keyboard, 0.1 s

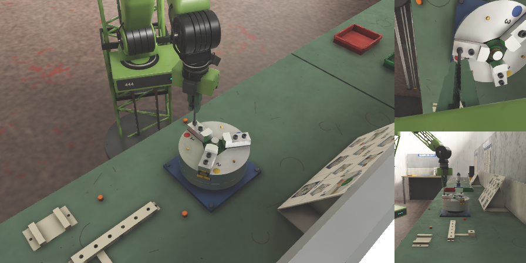R 8 649 707, 0 100 0, 91 0 -41, 5. Base. Camera 838, 2 72 70, 100 -2 0

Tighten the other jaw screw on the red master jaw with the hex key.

> x5
